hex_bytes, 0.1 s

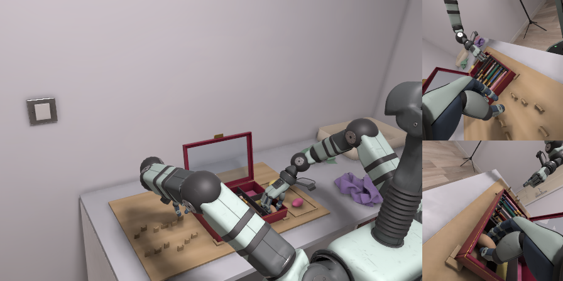R 292 786 1045, 1 100 0, -91 1 -41, 21, tips 13 21 105, 18 55 106, 3 56 106, -11 51 103. L -31 704 891, 1 100 0, -85 1 -52, 4, tips 13 -27 105, 13 -51 105, 6 -36 62, -8 -34 55. Base. Camera 1670, 4 45 89, 100 -8 0

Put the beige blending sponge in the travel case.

7FD7FD7A380080080092F800800800800800800800800800800817800800800800800800800F1B800800800800800800800800800800800800800800800
